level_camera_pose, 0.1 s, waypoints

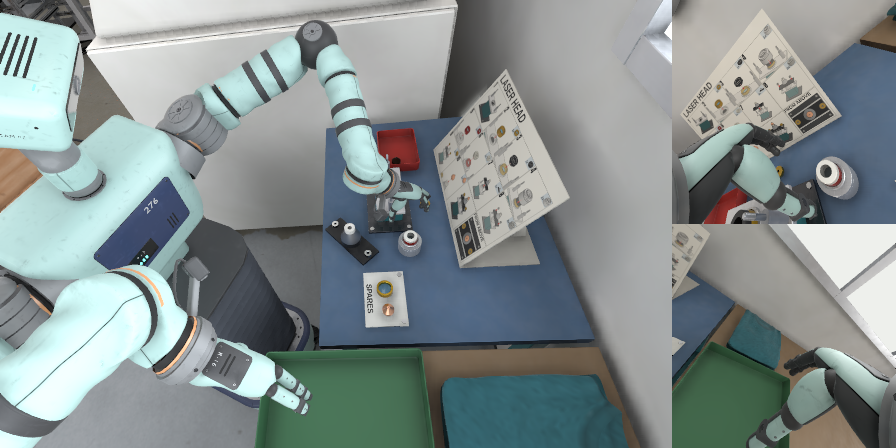R -134 450 82, 0 100 0, 91 0 -41, 81, tips 13 -10 103, 18 89 104, 3 90 105. L 97 673 488, 0 100 -1, -95 0 -33, 72, tips 12 2 105, 18 -86 105, 3 -80 105. Base. Camera 801, -9 82 57, 99 11 0
R466612271500600500591500459081t500500500i500500500m500500500 L524668372500600499405500467072t500500500i500500500m500500500 B500500500

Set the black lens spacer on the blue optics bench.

L521659381499600500406499465071i500503500m500501500
